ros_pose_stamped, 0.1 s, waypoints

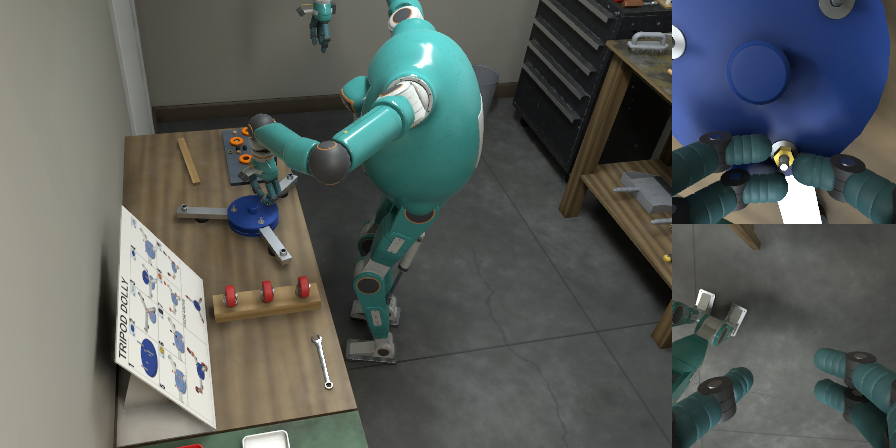R 307 -310 210, 0 0 -100, 47 -88 0, 40, tips 0 -29 145, 12 28 146, -12 28 146. L 366 318 37, -1 0 -100, 78 -62 -1, 6, tips 0 13 130, 12 -15 131, -12 -5 128. Base. Camera 47 1694 1187, 6 -75 -66, -99 -13 5
right_pose: {position: {x: 0.3072, y: -0.3099, z: 0.2098}, orientation: {x: -0.970, y: -0.242, z: 0.000, w: 0.002}}
right_gripper: {position: 0.0396}
right_thumb: {thumb_x: 0.0000, thumb_y: -0.0290, thumb_z: 0.1453}
right_index: {index_x: 0.0115, index_y: 0.0277, index_z: 0.1465}
right_middle: {middle_x: -0.0115, middle_y: 0.0277, middle_z: 0.1463}
left_pose: {position: {x: 0.3662, y: 0.3179, z: 0.0366}, orientation: {x: -0.900, y: -0.435, z: 0.002, w: 0.002}}
left_gripper: {position: 0.0062}
left_thumb: {thumb_x: 0.0000, thumb_y: 0.0134, thumb_z: 0.1301}
left_index: {index_x: 0.0115, index_y: -0.0151, index_z: 0.1309}
left_middle: {middle_x: -0.0115, middle_y: -0.0048, middle_z: 0.1275}
base: {forward: 0.0000, left: 0.0000, turn_left: 0.000}

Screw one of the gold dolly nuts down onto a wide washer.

right_pose: {position: {x: 0.3071, y: -0.3105, z: 0.2099}, orientation: {x: -0.971, y: -0.238, z: -0.005, w: 0.004}}
right_gripper: {position: 0.0393}
right_thumb: {thumb_x: 0.0000, thumb_y: -0.0291, thumb_z: 0.1452}
right_index: {index_x: 0.0115, index_y: 0.0275, index_z: 0.1464}
right_middle: {middle_x: -0.0115, middle_y: 0.0283, middle_z: 0.1463}
left_pose: {position: {x: 0.3687, y: 0.3164, z: 0.0366}, orientation: {x: -0.764, y: -0.645, z: 0.002, w: 0.002}}
left_gripper: {position: 0.0077}
left_thumb: {thumb_x: 0.0000, thumb_y: 0.0138, thumb_z: 0.1300}
left_middle: {middle_x: -0.0115, middle_y: -0.0081, middle_z: 0.1285}
base: {forward: 0.0001, left: 0.0003, turn_left: 0.000}
